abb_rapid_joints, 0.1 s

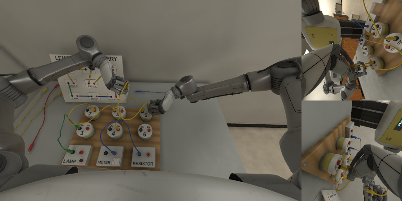R joints 72 51 -107 106 -6 41 -19, 445 27 119, 16 89 -42, -99 17 -1, 0, tips 18 40 122, 19 61 123, 7 49 68, -11 46 60. L joints 52 60 -53 99 -46 83 32, 479 126 227, 11 -74 -67, 99 15 0, 0, tips 18 -41 122, 20 -63 124, 7 -49 68, -11 -47 60. Torso joints 777. Base. Camera 129 3 616, 59 2 -81, 4 -100 0
T_ROB_R: MoveAbsJ [72.5,50.7,-106.9,106.4,-6.0,40.6,-19.1], vmax, fine, tool0;
T_ROB_R: g_MoveTo 0.0;
T_ROB_R: Set_thumb [17.9,40.1,122.4];
T_ROB_R: Set_index [19.1,60.8,123.4];
T_ROB_R: Set_middle [7.1,48.5,67.8];
T_ROB_R: Set_ring [-11.1,46.2,60.0];
T_ROB_L: MoveAbsJ [51.8,60.4,-53.3,98.8,-46.0,82.6,32.3], vmax, fine, tool0;
T_ROB_L: g_MoveTo 0.0;
T_ROB_L: Set_thumb [18.1,-40.6,121.6];
T_ROB_L: Set_index [20.2,-62.9,123.6];
T_ROB_L: Set_middle [7.0,-48.7,67.6];
T_ROB_L: Set_ring [-10.9,-46.9,60.4];
Set_torso [777.0];
Set_base [0.0,0.0,0.0];

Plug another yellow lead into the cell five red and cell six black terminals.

T_ROB_R: MoveAbsJ [72.5,50.8,-106.9,106.4,-6.0,40.7,-19.1], vmax, fine, tool0;
T_ROB_R: Set_thumb [15.9,46.3,120.4];
T_ROB_R: Set_index [20.0,55.8,120.6];
T_ROB_R: Set_middle [7.1,48.5,68.2];
T_ROB_R: Set_ring [-11.1,46.3,60.0];
T_ROB_L: g_MoveTo 0.4;
T_ROB_L: Set_thumb [18.6,-51.3,118.0];
T_ROB_L: Set_index [21.7,-50.0,116.6];
T_ROB_L: Set_middle [7.0,-49.2,67.9];
